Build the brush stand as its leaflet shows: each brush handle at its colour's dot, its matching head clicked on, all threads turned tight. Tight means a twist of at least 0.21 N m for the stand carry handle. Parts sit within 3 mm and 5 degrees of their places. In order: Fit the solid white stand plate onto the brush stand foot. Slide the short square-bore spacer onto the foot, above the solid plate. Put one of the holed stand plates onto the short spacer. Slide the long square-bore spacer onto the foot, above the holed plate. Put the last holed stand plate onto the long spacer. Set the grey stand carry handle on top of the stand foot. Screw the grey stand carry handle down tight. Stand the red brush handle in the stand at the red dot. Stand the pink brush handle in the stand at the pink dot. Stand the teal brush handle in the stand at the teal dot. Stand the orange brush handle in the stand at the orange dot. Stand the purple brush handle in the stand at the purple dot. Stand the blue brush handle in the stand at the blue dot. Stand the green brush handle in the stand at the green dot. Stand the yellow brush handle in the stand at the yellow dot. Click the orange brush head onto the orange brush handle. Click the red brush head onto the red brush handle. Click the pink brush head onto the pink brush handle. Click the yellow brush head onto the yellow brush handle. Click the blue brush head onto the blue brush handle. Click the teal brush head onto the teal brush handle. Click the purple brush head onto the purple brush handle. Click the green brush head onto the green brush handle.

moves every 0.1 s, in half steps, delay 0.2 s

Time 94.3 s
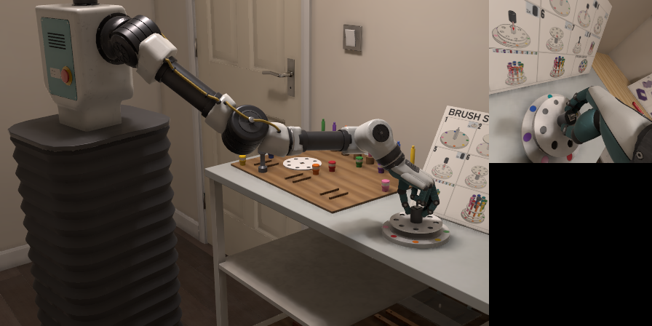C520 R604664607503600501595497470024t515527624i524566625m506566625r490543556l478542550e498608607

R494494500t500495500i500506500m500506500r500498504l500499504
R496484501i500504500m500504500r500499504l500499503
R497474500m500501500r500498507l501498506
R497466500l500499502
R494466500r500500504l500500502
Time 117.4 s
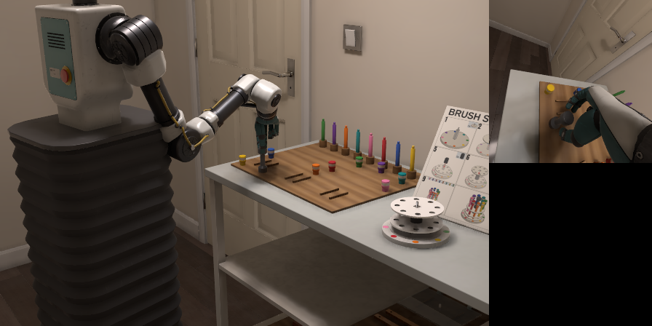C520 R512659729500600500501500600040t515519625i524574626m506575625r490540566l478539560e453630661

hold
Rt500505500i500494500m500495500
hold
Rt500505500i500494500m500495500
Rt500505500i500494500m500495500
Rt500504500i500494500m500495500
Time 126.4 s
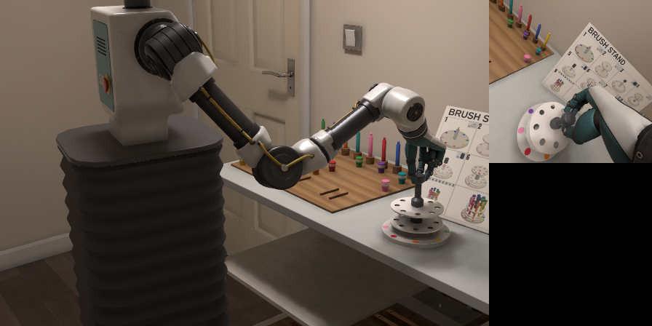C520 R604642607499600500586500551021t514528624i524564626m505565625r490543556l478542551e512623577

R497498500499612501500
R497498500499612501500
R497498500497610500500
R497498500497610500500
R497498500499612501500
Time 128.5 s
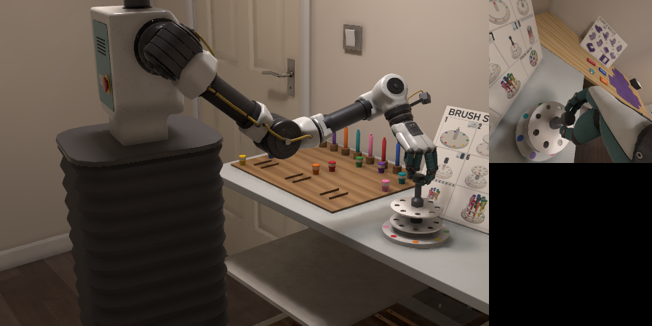C520 R604642607499600501563501422034t516521625i524570626m507571625r490542558l478541552e512618604

R497496500500392500500r500500503l500500502
R499496501500390500500r500500502
R499496501501388499500r500500502l501500502
R497496503501390499500r500500502
R496496501501390501500r500500502l500500502
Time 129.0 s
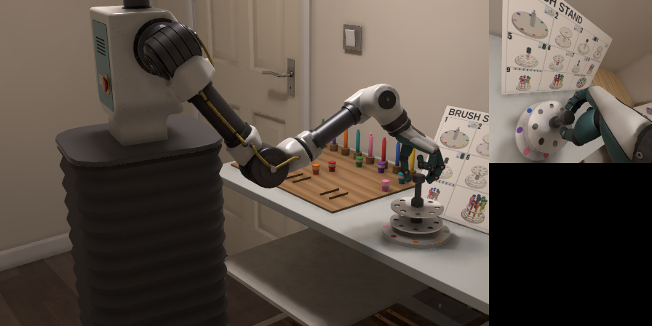C520 R604642607500600499599500515035t515522625i524572626m507571625r490541563l478540556e509625584

R497496500501392501500l500500502
R499496501501394501500r500499501
R499496501501398501500
R499494501501406501500
R497494500501414501500
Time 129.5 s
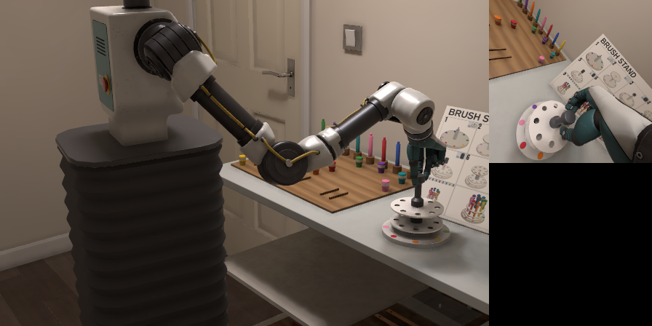C520 R604642607500600499540501592035t515522625i524572626m507571625r490541566l478540559e523613573

R496494501500432500500
R496494501501464499500
hold
hold
hold
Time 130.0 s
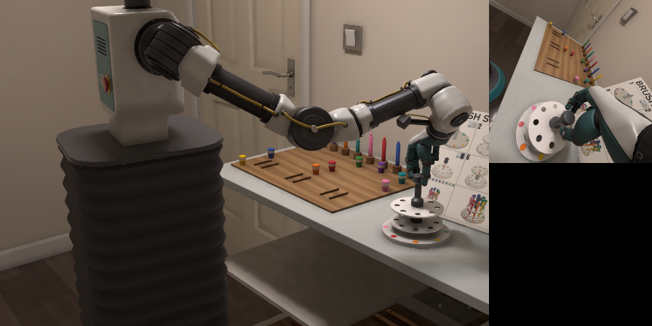C520 R604642607500600500483500599035t515522625i524572626m507571625r490540566l478540559e532600579

Rt500506500i500494500m500495500
hold
Rt500506500i500493500m500495500
R497496500500506500500t500506500i500493500m500495500
R497496500499532501500t500504499i499497499m499498500
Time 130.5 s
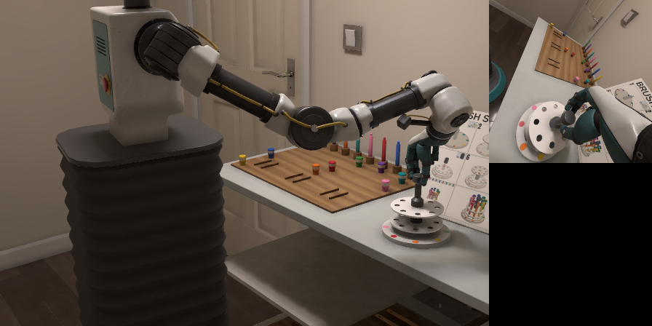C520 R604642607500600500484500599026t515526625i524567626m507567625r490540566l478540559e532600580

R497496500499562501500t501513496i499494498m499495498r500500498l501500499
R496498499499580499500t503520493i498491496m499492496r500500497l501500497
R497498500500592497500t503523493i498488497m500491496
R496496501501600499500i498487496m500489496r500500497
R497496503500606500500r500500497l500500498
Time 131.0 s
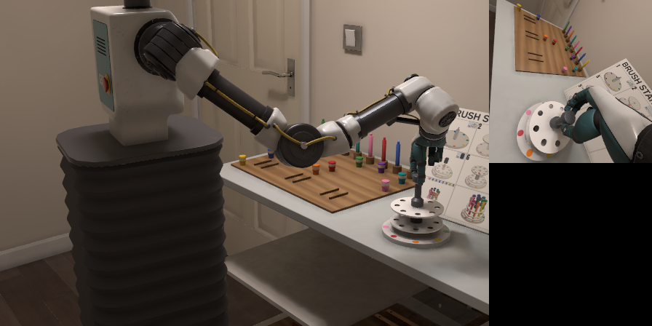C520 R604642607500600499532501595022t515529624i524566626m506566625r490540564l479540557e521614572

R499496501500610500500l500500498
R499496501500612500500r500500497l500501498
R499496501500610500500
R499496501499610501500t503522493m499490496r500501497l500501498
R499496501499612501500
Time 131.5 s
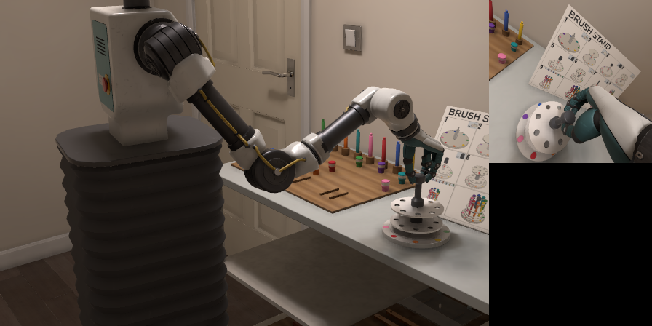C520 R604642607500600501597500524022t514529624i525565626m507566625r490540560l479540554e508625586

R499496501497612500500
R499496501497610500500r500501498l500501498
R499496499499610501500
R499496499499608501500
R499496499499598501500r500502499
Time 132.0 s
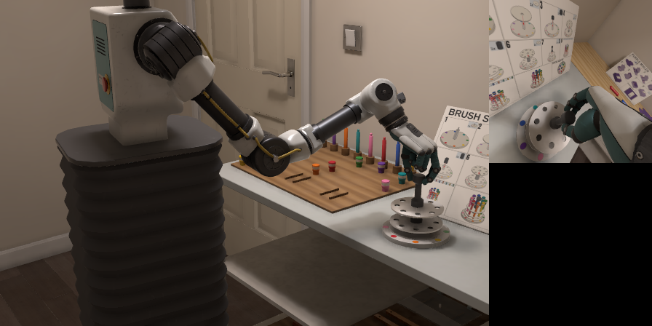C520 R604642607500600501570500429021t514528624i525565625m506565625r490541557l478542551e513617606

R497496500499588501500
R497496500499568501500
R496496499500534503500
hold
R496496499501502501500
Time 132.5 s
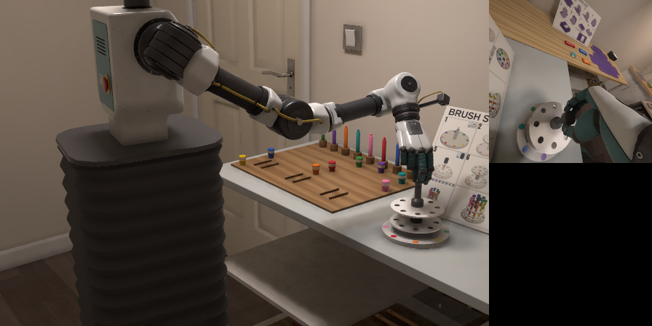C520 R604642607501600500501500400021t513528624i525564625m506565625r490543556l478542551e526599612

hold
Rt505522492
Rt503513497i498493498m500495498
Rt500501500i500499500m500499500
R497496500500486500500t499498500i500502500m500502500
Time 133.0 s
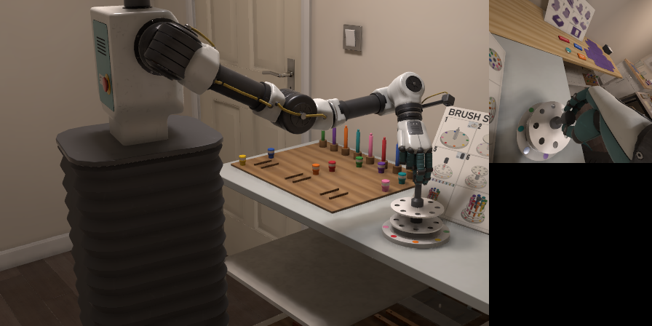C520 R604642607500600501499501400022t514528624i525564625m506565625r490543556l478542551e526599612

R497496500499454501500t500497500i500504500m500504500
R496496501497428500500t500495500i500507500m500507500r500499502l500499501
R496498501499412499500t501496499i500505500r500498504l500498504
R496498501500400500500i499503500m500502500r500497505l501497504
R497496500500392500500t501500500r500499506l501499505
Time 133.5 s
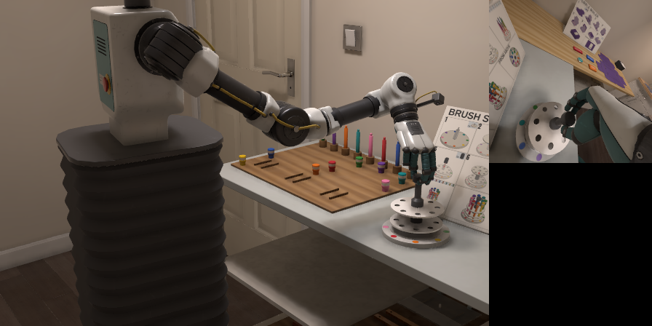C520 R604642607500600500537500407032t514523625i525570626m506571625r490542557l478541551e517612608

R497494500500390500500m501499500
R497496500500390500500r500500504l500500502
R497496500500390500500l500500502
R497496500500390500500
R499496501501390501500r500500502l500500502
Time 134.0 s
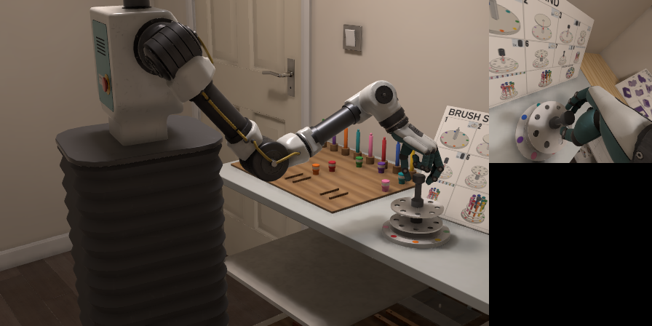C520 R604642607499600499599500483034t515522625i524572626m507571625r490541564l478539557e508625591

R499496501501390501500
R499494501501390501500
R497496500501392501500
R497494500503394503500
R497494500503404503500
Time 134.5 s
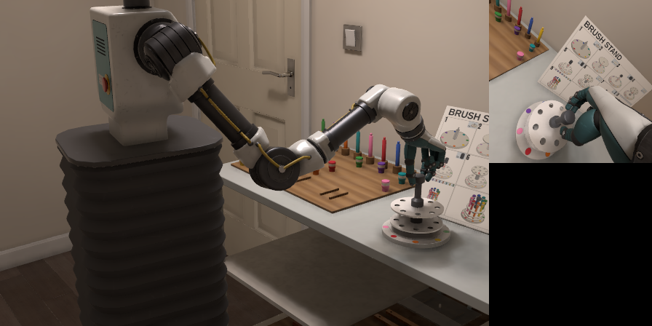C520 R604642607500600498565501576034t515522625i524572626m507571625r490540566l478539559e518618573

R499494501501414501500
R499494501501422501500
R496494501500446500500
hold
R494496500500496500500
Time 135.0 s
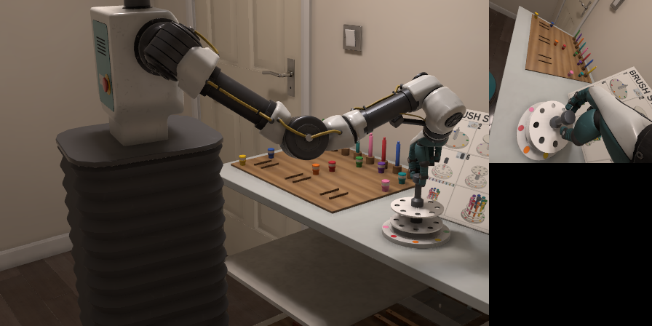C520 R604642607499600500489500599034t515522625i524572626m507571625r490540566l478539559e532600580

hold
hold
Rt500504500i500496500m500497500
Rt500506500i500495500m500495500
Ri500495500
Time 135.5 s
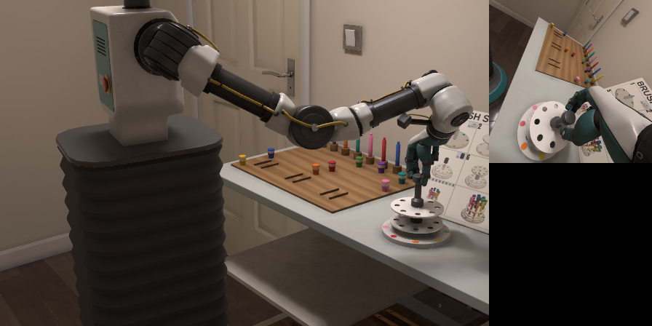C520 R604642607500600499484500599034t515522625i524571626m507571625r490540566l478539559e533600580

R497496500500506500500t500505500i500494500m500495500
R497496500500534500500t500501500i500499500m500499500
R496496499499562499500t501509497i499496498m499496498r500500498l501500499
R496498499499578499500t502518494i499492497m499493497r500500497l501500497
R497498500500592500500t503522493i498489497m499490496
